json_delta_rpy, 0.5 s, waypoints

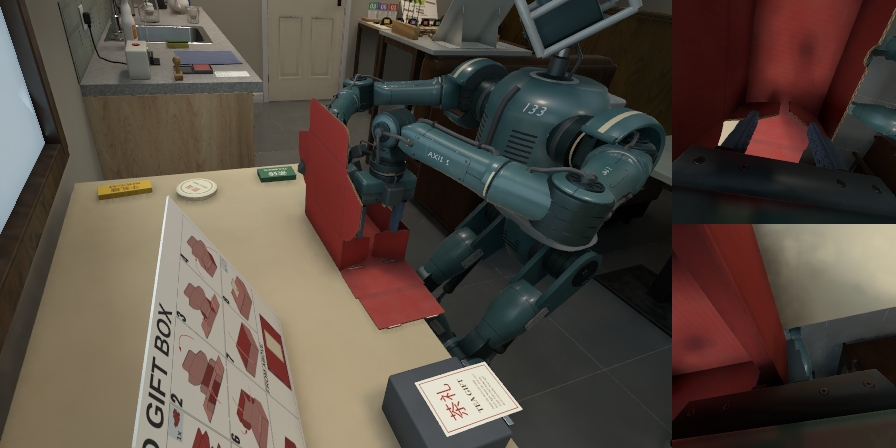R 431 -115 822, -34 0 -94, 2 -100 -1, 10. L 469 97 887, 1 -1 -100, -100 -2 -1, 68. Base. Camera 819 694 1334, -34 -77 -54, -93 35 8

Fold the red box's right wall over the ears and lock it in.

{"right": {"position": {"x": -0.3, "y": 0.5, "z": -3.2}, "rotation": {"roll": 0.3, "pitch": 2.4, "yaw": 0.0}, "grip": 0.00}, "left": {"position": {"x": -3.0, "y": 23.0, "z": 32.5}, "rotation": {"roll": -2.5, "pitch": 3.7, "yaw": 7.2}, "grip": 0.41}}
